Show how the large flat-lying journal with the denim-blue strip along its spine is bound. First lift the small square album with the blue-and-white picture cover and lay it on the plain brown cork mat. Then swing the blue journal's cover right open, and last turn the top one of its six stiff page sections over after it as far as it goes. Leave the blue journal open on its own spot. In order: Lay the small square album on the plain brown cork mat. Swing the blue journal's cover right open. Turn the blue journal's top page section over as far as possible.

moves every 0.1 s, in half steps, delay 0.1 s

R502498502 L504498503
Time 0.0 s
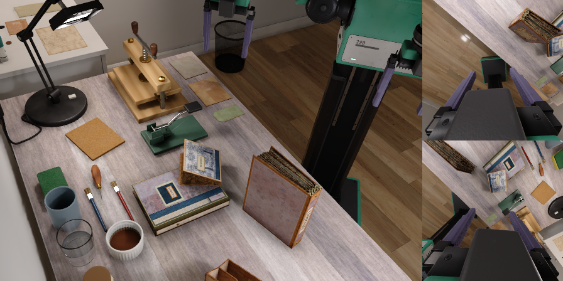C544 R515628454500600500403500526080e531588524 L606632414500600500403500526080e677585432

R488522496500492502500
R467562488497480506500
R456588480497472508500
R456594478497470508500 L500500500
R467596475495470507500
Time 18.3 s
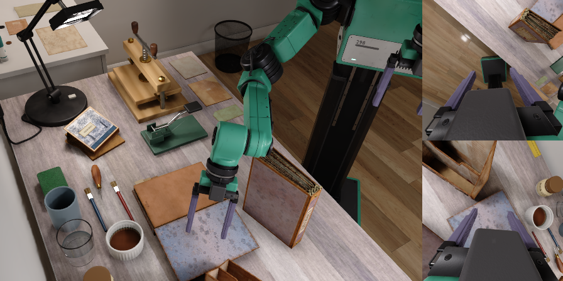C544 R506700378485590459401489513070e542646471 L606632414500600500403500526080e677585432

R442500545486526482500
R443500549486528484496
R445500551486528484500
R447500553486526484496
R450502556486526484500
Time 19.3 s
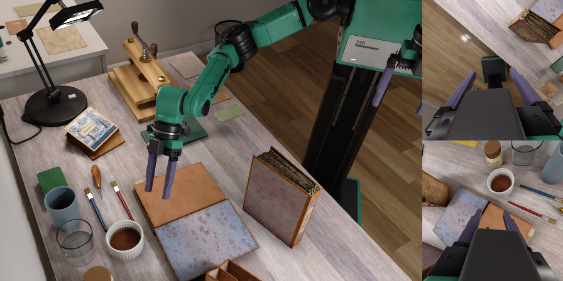C544 R475703406487580442424529558049e528648500 L606632414500600500403500526080e677585432

R457504563486526484500
R457504563486526484496
R460506561486526484500e495486536
R464512556486528482500
R472524543486526484500
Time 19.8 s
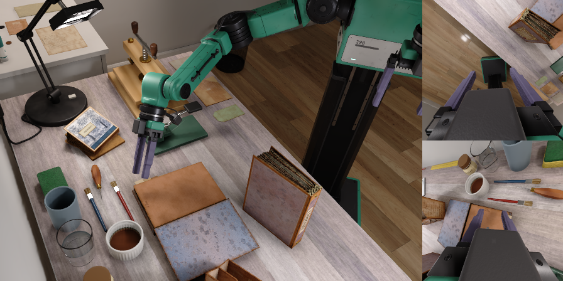C544 R463705423484574435446548569041e526645513 L606632414500600500403500526080e677585432

R482536528488524486500
R494526513493514491500
hold
hold
R504496503
R504500503
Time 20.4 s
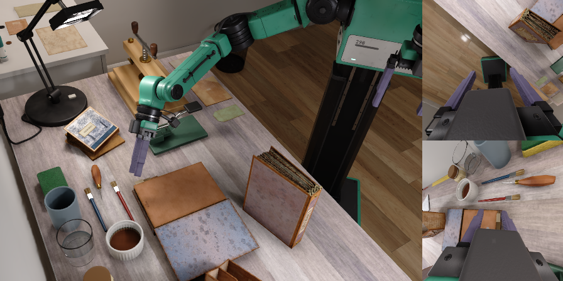C544 R460711428481571432461558571041e527648514 L606632414500600500403500526080e677585432

R504516501500502500500
R504534497
R507534493
R510524489
R512512487
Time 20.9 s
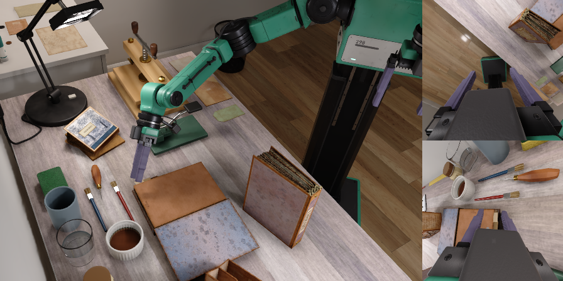C544 R460717426481571432461558572041e529652510 L606632414500600500403500526080e677585432

R510500489500502502500
R509488493
R506478499
R504468499
R504458497
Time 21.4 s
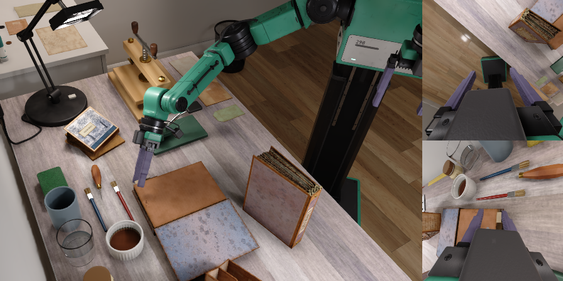C544 R462717424480571433461557572042e529651511 L606632414500600500403500526080e677585432

R507446493
R510436489
R515430482504500501500
R520428472508498501497
R526430457512494500500
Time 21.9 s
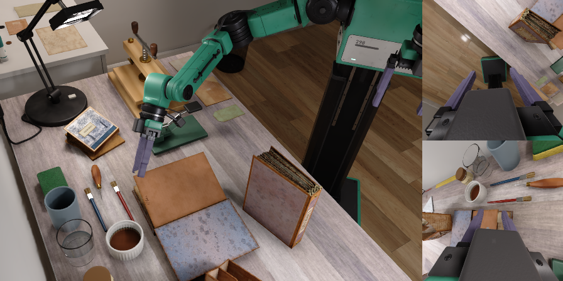C544 R463702421480572434461556573041e526645515 L606632414500600500403500526080e677585432

R533438446519492494493
R546448440523490493500
R559458437525490493496
R570466441525492495500
R580474448523492495500
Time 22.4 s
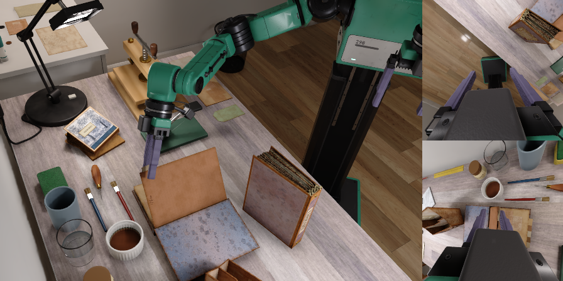C544 R474688406487584447458544579031e526643498 L606632414500600500403500526080e677585432

R584490457525492493500
R586504461527492492518
R584518461525492495500
R576534458520494503538
R559548453512494516500
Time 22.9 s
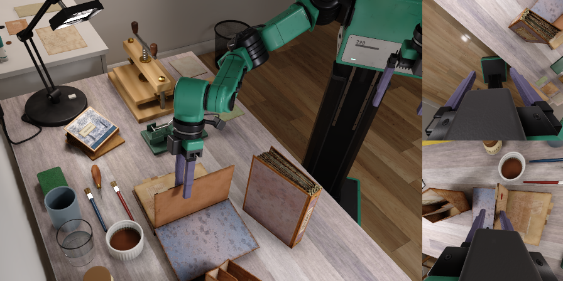C544 R495687393495595468454526585048e534641478 L606632414500600500403500526080e677585432

R539556449505494527511
R526562455502496529500
R519560466503496527500
R513552478501496520500
R508540485500498516500
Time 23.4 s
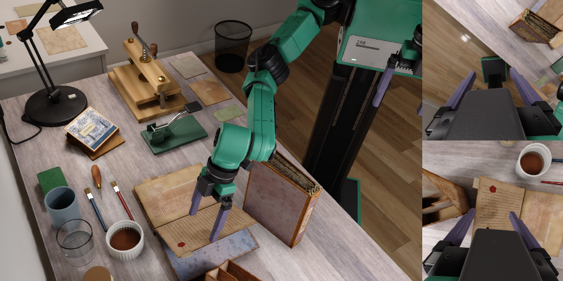C544 R506702381477594475446509584080e546644466 L606632414500600500403500526080e677585432

R507522491
R506506497499500504500
hold
R504498503
hold
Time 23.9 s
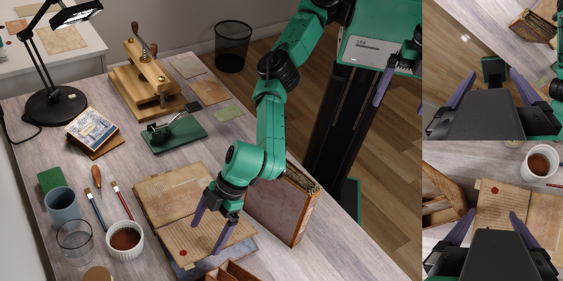C544 R507708377470592475445505583079e551645462 L606632414500600500403500526080e677585432

hold
hold
hold
R501498504
hold
hold
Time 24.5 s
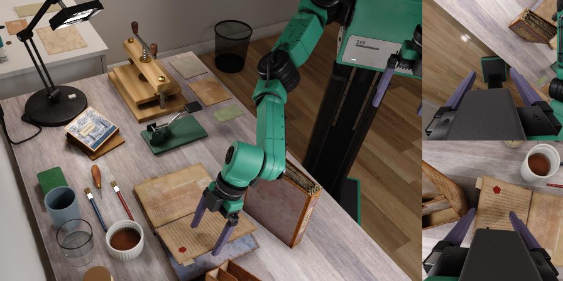C544 R507708377470592475445505583080e551645462 L606632414500600500403500526080e677585432

R499460508
R492424515
R474420531e454484530
R458432543
R449442550
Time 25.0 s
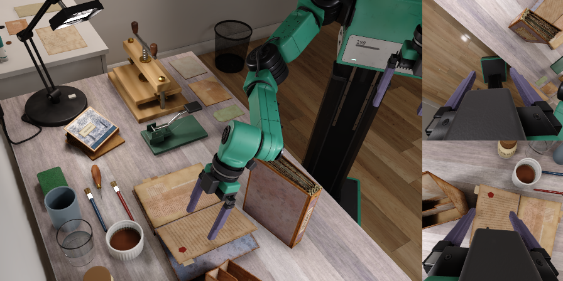C544 R503695382470592475445505583080e544644467 L606632414500600500403500526080e677585432

R447448551
R456456545
R467466536
R483478520
hold
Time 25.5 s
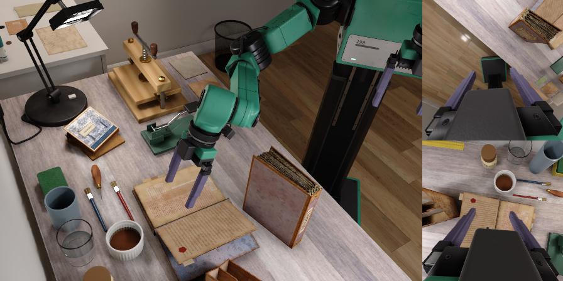C544 R490683393470592475445505583080e534641477 L606632414500600500403500526080e677585432

hold
R502498502
R502498502
hold
hold
hold
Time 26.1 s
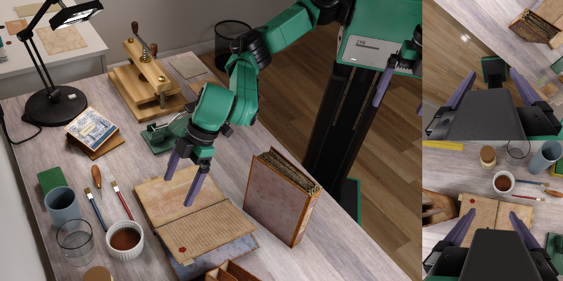C544 R490683393470592475445505583080e534640477 L606632414500600500403500526080e677585432

hold
hold
hold
hold
hold
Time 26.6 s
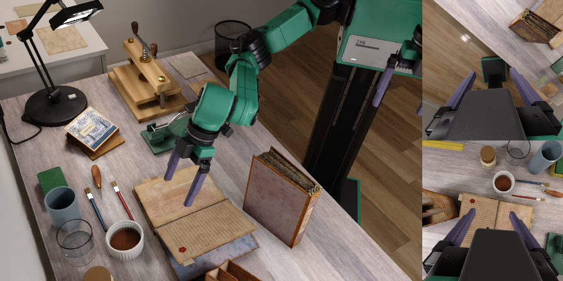C544 R490683393470592475445505583080e534640477 L606632414500600500403500526080e677585432

hold
hold
hold
hold
hold
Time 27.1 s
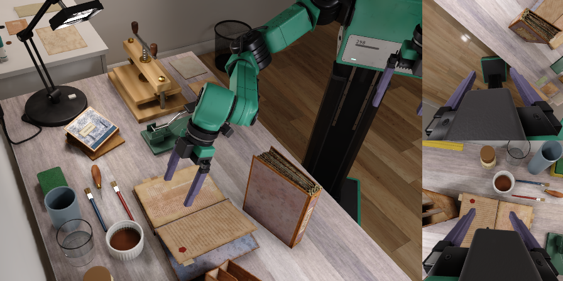C544 R490683393470592475445505583080e534640477 L606632414500600500403500526080e677585432

done
